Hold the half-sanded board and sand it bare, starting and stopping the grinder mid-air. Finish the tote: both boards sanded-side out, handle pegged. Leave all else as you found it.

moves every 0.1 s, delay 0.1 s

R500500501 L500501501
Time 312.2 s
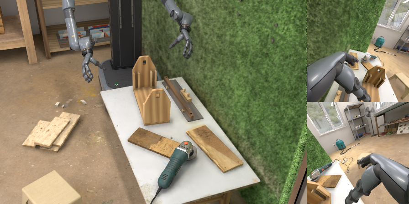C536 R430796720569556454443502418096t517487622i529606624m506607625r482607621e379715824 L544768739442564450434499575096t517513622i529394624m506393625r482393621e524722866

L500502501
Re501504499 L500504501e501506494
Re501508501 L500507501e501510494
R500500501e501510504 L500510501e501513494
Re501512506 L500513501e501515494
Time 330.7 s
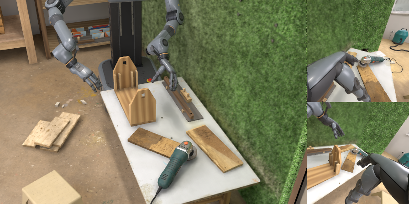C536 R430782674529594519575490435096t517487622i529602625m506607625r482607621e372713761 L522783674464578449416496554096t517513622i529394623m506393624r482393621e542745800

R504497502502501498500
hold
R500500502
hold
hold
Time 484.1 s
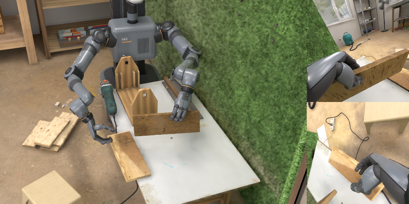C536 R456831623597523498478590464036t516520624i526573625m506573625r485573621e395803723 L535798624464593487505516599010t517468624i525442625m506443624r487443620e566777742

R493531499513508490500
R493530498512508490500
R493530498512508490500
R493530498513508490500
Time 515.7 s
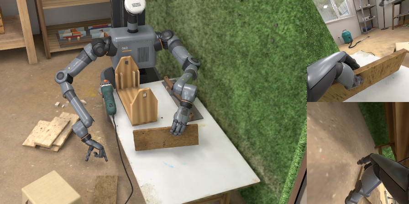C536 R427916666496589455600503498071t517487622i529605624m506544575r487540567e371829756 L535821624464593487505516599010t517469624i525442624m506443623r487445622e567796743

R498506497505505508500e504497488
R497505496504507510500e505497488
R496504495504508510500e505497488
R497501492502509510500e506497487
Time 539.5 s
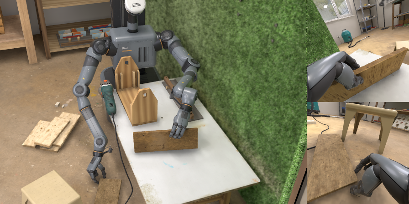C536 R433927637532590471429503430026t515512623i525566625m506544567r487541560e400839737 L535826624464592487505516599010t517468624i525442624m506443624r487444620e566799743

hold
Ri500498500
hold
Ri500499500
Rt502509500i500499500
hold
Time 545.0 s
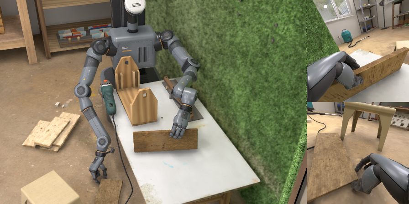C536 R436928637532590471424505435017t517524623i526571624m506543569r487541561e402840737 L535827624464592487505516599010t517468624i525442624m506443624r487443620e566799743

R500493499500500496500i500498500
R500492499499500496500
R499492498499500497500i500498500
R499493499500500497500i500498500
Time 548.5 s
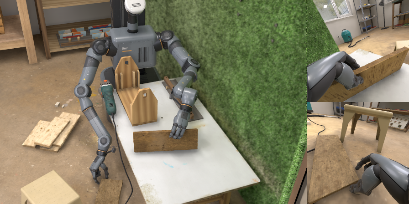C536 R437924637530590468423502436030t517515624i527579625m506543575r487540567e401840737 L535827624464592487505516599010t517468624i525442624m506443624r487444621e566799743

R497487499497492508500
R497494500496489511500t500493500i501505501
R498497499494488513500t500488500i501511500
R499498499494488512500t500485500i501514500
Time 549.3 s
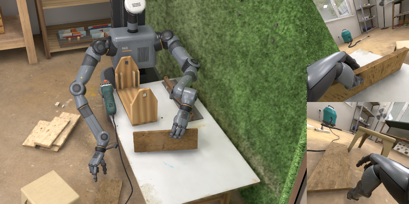C536 R434918636513592463448474418053t517499623i528594625m506543575r487540567e395836737 L535827624464592487505516599010t517468624i525442624m506443624r487444621e566799743

R499500499495488512500
R499500498495488512500e499495496 Lm500514492r499502499
R499500498495488512500
R500499499495488512500
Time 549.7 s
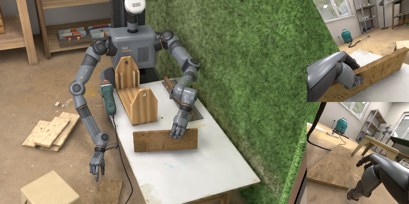C536 R433918635504590457469460414054t517498624i528594625m506543575r487540567e395835736 L535827624464592487505516599010t517468624i525442624m506443624r487444621e566799743

R500500500495488512500
R501500500495487512500 Lr499502500
R502500499496487512500
R502500499496488512500
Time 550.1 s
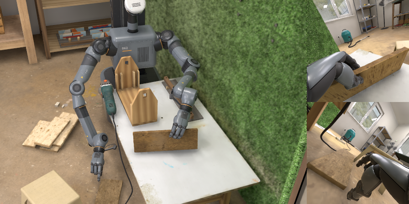C536 R433918635496587450494450414054t517498624i528594625m506543575r487540567e394833735 L535827624464592487505516599010t517468624i525442624m506443624r487443621e566799743

R503500500496488512500 Lr499503499
R504500500497487512500
R504499500497487512500
R505500500498487512500
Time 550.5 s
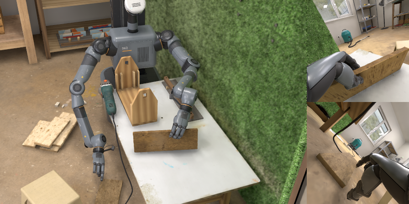C536 R434918634491582444520446418054t517498624i528594625m506543575r487540567e395832733 L535827624464592487505516599010t517468624i525442624m506443624r487444621e566799743

R507500501498487512500
R508499500498487512500
R509500501499487512500
R510499500499487512500
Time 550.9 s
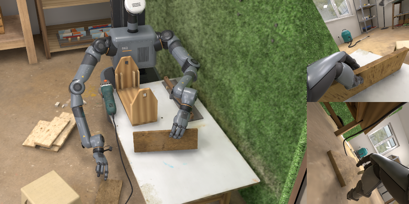C536 R437918635488578439545449426054t517498624i528594625m506543575r487540567e395829731 L535827624464592487505516599010t517468624i525442624m506443624r487444621e566799743

R511499501500487512500
R512499501500487512500
R513500502501487512500e504489489
R514499501501487512500
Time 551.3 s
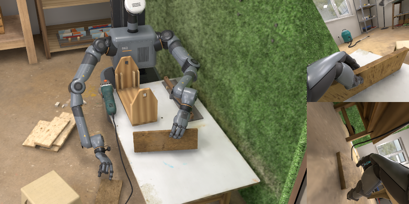C536 R442918635486575436567459438054t517498624i528594625m506543575r487540567e396826728 L535827624464592487505516599010t517468624i525442624m506443624r487444621e566799743

R516498501501487512500
R517499502502487513500
R517499502502487513500
R516499502502488512500
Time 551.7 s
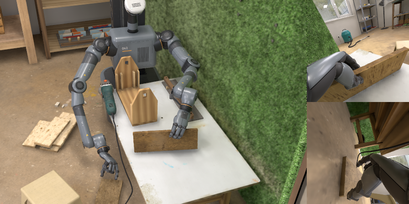C536 R448918635485573434584474452054t517498624i528594625m506543575r487540567e398822723 L535827624464592487505516599010t517468624i525442624m506443624r487444621e566799743

R517499502502488512500
R517498501501487512500
R516499501501487512500
R514501498502489511500
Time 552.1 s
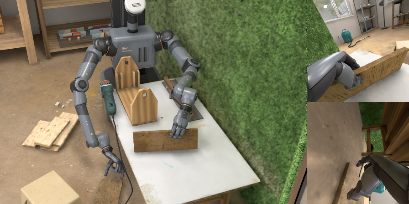C536 R455918636484572432595491469054t517498624i528594625m506543575r487540567e402818719 L535827624464592487505516599010t517468624i525442624m506443624r487444621e566799743

R509505493501493508500
R504505491501497504500
hold
hold
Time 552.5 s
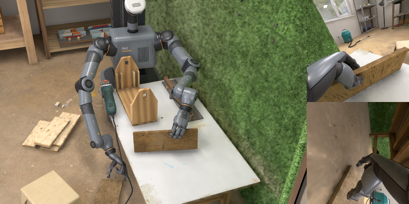C536 R459919634484571431598503480054t517498624i528594625m506543575r487540567e412815715 L535827624464593487505516599010t517468624i525442624m506443624r487444621e566799743

R499499500500500500500
hold
hold
R500500500
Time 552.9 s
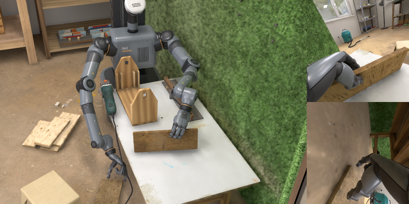C536 R459919634484571431598503480054t517498624i528594625m506543575r487540567e412814715 L535827624464592487505516599010t517468624i525442624m506443624r487444621e566799743

hold
R501503497
R501506493
R501507492
R501507492
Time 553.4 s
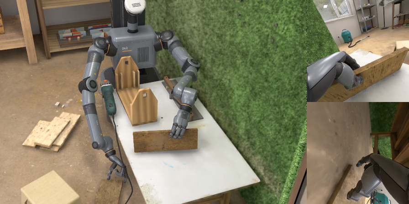C536 R459921632484571431598503480054t517498624i528594625m506543575r487540567e416815714 L535827624464592487505516599010t517468624i525442624m506443624r487444621e566799743

R501507495
R500507497
R496506499500499500500
R494503501500498500500
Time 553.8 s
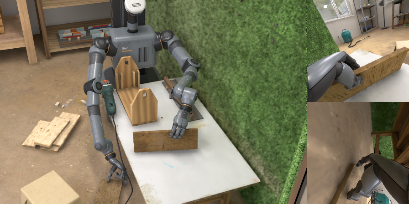C536 R460924630484571431598503481054t517498624i528594625m506543575r487540567e423818715 L535827624464592487505516599010t517468624i525442624m506443624r487444621e566799743

R491501502500498500500
R491501502500498500500
R490501501500498500500t502500500
R490502502500498500500
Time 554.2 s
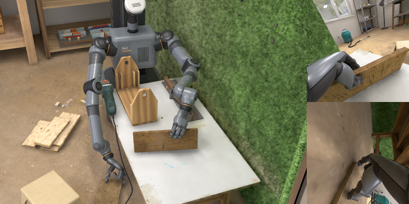C536 R457925630486571431599503484054t515499624i528595625m506543575r487540567e422818715 L535827624464592487505516599010t517468624i525442624m506443624r487444621e566799743

R490504502500498500500t503500500
R490506503500498500500e503503502
R489508505501498500500i500496501e508504501
R488508504500498500500t506499500e510504502
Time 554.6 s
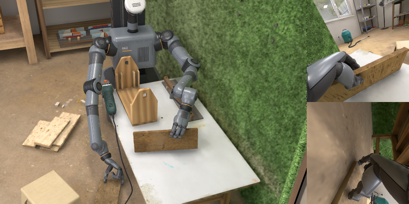C536 R454925631488571430599504487055t513500623i528598624m506543575r487540567e422818715 L535826624464592487505516599010t517468624i525442624m506443624r487444621e566799743

R488507505500498500500i499493501 L499500500
R486507508500498499500t509498501i499491502
R485507511501497499500t510498501i499490502
R485507513501497500500t511498501i499490502 L500499499
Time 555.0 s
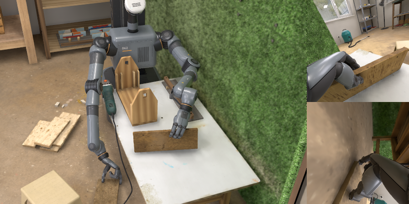C536 R451925632491570429599503490055t512499623i528599624m506543575r487540567e424818715 L535827624464592487505516599010t517468624i525442624m506443624r487444621e566799743

R485507514501498500500t512499501i499489501
R486507515502498499500t506504501i499493501e484498501
R487506515502497499500t504511501i499490501m500500498r500500498e483499502
R487506515501497499500t504517502i499485502m500500497r500500497
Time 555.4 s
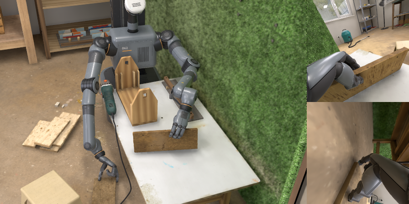C536 R446925636494570429600504495057t513497623i528597625m506543575r487540567e419815714 L535826624464592487505516599010t517468624i525442624m506443624r487444621e566799743

R488506515501497499500t505516502 L501500501
R488506514501497499500t505512501i499485501m500500497r500500497
R487506514501497500500t506508501i499488501m500500497r500500497e488499502 L501499500
R487506515502496500500m500500497e487500502
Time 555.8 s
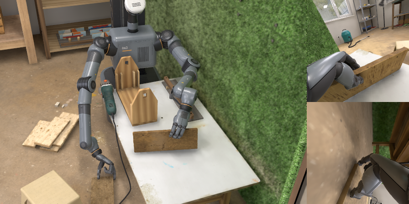C536 R442925641497570428600503499047t510505624i528594625m506543571r487540563e413813714 L535827624464592487505516599010t517468624i525442624m506443624r487444621e566799743

R486506514502496500500t507503501i500493501m500500497r500500497e487500503
R486506514502497500500t507500501i500495501m500500497
R486506514501497500500t507497500i500497500m500500497r500501498
R487506514501497500500t507496500i500497500m500501499
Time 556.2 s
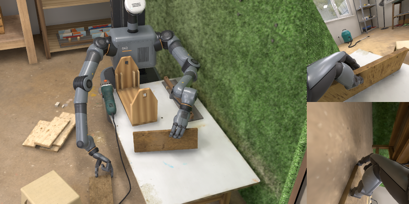C536 R438925645501570429600503504046t510507624i528595625m506544567r487540560e408812715 L535826624464592487505516599010t517468624i525442624m506443624r487444621e566799743

R490506510i500496500r500501500
Rm500500502r500500501
Rt506497501i499496501m500500502r500500502
Rm500500503r500500502
R497505504t506496500i500497501m500500503r500500503
R499500503t506498500i499496501e493499502
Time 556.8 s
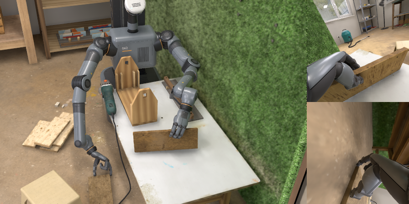C536 R436926647503570429600503506050t511504624i528597625m506544569r487541561e406811715 L535826624464592487505516599010t517468624i525442624m506443624r487444621e566799743

R502494500500500500500t506502500i499492501r500500501e489495502
R506491493499504500500t505507501i499489501m500500497r500500498
R510489485499507499500t502496500i500499500m500500504r500499504 L500499500
R511491479499511499500
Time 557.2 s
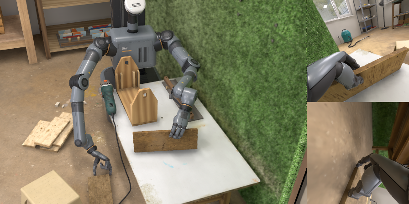C536 R437924646501570428600503504046t516505624i528591626m506544570r487541563e403810716 L535827624464593487505516599010t517468624i525442624m506443624r487444621e566799743

R511494477500513499500t500493499
R509498479500512500500
R507501482500510500500
R504505490
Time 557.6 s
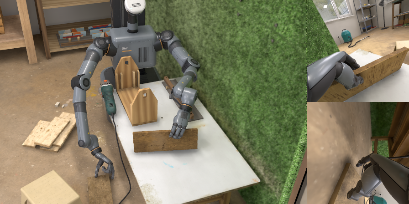C536 R441921637489570429599502487053t517499624i528594625m506544575r487540567e406811715 L535827624464592487505516599010t517468624i525442624m506443624r487444621e566799743

R501506496499502500500
R496505499499500500500
R493503499500499500500t500503500i500499499
R492502499500498500500t500504501i500499500
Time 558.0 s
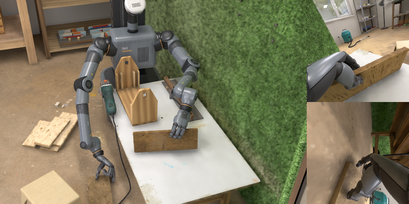C536 R442924634486570430598502482054t517499623i528594625m506544575r487540567e409815716 L535827624464592487505516599010t517468624i525442624m506443624r487444621e566799743

R493503500500498500500t500512501i499491501m500500498r500500498
R493505500500498500500t501503500i500497500m500500501r500500499
R493507500500498500500t502499500i500499500 Lm500515492r499502499
R490508501500498500500t503504500i500493500m500500499
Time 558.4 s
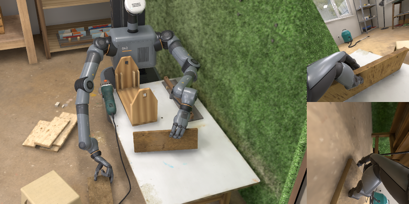C536 R439924634488569429599502485048t514504624i528593625m506544574r487540566e410816716 L535827624464592487505516599010t517468624i525442624m506443624r487444621e566799743

R487508503500498500500t504510501i499487501m500500497r500500497
R484508506501497500500t505508501i499487501 L499500500
R482507508501497500500t505505501i499488501m500500497 Lr499502500
R482507510501497500500t506502501i499490501m500500497r500500497 L499499499
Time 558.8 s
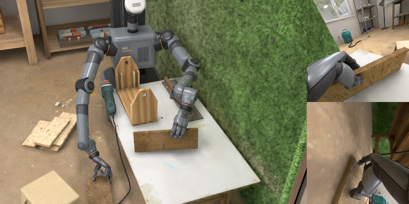C536 R437925634491569428599502489048t511505623i528596624m506544572r487540564e410817716 L535827625464592487505516599010t517468624i525442624m506443624r487444621e566799743

R482506511501497500500m500500497
R483506511501497500500t507500501i499492501m500500497r500500497 Lr499503499
R483506511501497500500m500500497r500501498
R483506511501497500500
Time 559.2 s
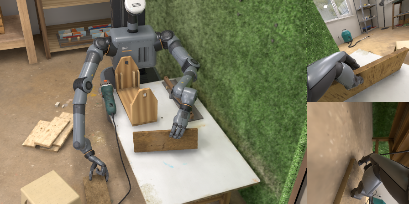C536 R431925637494569428600502494048t509506623i528596624m506544569r487540561e407816717 L535826624464592487505516599010t517468624i525442624m506443624r487444621e566799743

R484505511501497500500t507501501i499491502
R484505511502496500500t507503501i499490502m500500499r500501499 L501500500
R484505510502496499500t507504501i499488501m500501498
R484505509501497499500t508509501i499483501r500501498
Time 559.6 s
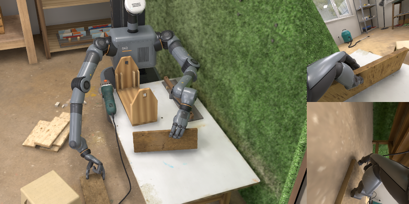C536 R426926640498569427600503500048t509506624i528596625m506544567r487541559e404815717 L535826624464592487505516599010t517468624i525442624m506443624r487444621e566799743

R484505510501497500500t508516500i498477500 L501499500
R483505510501497500500t508515500m500500499e491504506
R483505510501497500500t508512500i499480500m500500499
R482505509501497500500t508505501i499487501r500501499
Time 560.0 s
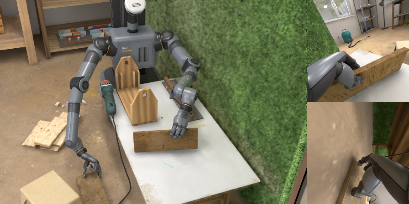C536 R421926643502569427600503505041t509510623i528591625m506545565r487542557e402816719 L535826624464592487505516599010t517468624i525442624m506443624r487444621e566799743

R483505509502496500500t508499501i500492500m500500499
R482505509502497500500t508496501i500495500
R482505509501497500500t508494501i500497500r500499501
R482505509501497500500t508493500i500499500m500499502r500499502
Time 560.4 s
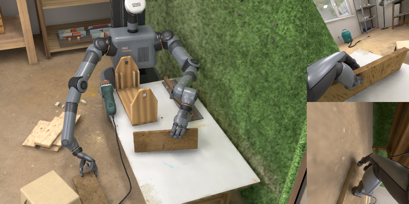C536 R416926645506569428599503510039t509512623i527590625m506545564r486543556e400816720 L535826624464592487505516599010t517468624i525442624m506443624r487444621e566799743

R483505508501497500500t508493500i500498500m500499504r500499503
R488505506t507494500i500497500m500499505r500499504
Rt507495501i500496501m500500504r500499504
Rt507495501m500500503
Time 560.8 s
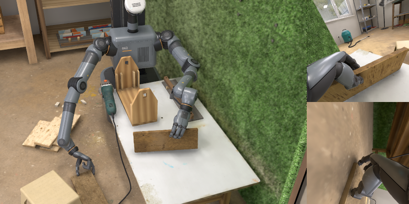C536 R411926647509568428599502515046t510507623i528595624m506544567r487542559e399818721 L535826624464592487505516599010t517468624i525442624m506443624r487444621e566799743

Ri500496501m500500503r500499503
R496504503t507498501i500493501
R499501502501500500500t506503501i499489501m500500501r500500501
R501496502500500500500t507509501i499484501m500500498r500501498
R503490503t506515500i498479500m500500497r500500497
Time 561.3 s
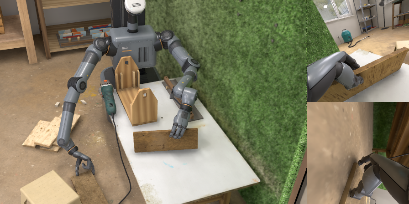C536 R411925648509569428599503515049t511504624i528596625m506544571r487540564e398817721 L535827624464592487505516599010t517468624i525442624m506443624r487444621e566799743

R504483504t505515500i499481500m500500497r500500497
R505478506t501490499i500507499m500500505r500499505
R504478508
R502486506i501513500
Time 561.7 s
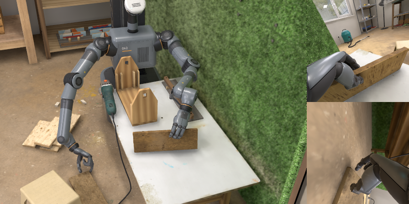C536 R412919650508568428599503514028t517516624i526578625m506544569r487541562e393807719 L535827624464592487505516599010t517468624i525442624m506443624r487444621e566799743

hold
Rm500500501
hold
R500499500t500497500i500504499m500501502
Rt500487499i502515496m500507517r500501508
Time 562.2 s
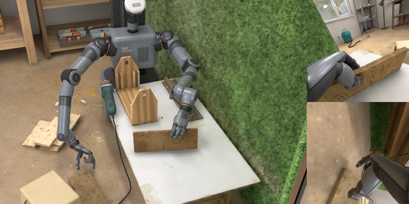C536 R413916651509569428599503514049t516501623i528591625m506544575r487540567e391803719 L535827624464592487505516599010t517468624i525442624m506443624r487444621e566799743

Rt500474493i503526490m500535537r499515534
Rt501469486i504533483m500565535r496556547
R499500500t501474484m500577516r493585529
Ri502514490m500553499r494571507 L499498500
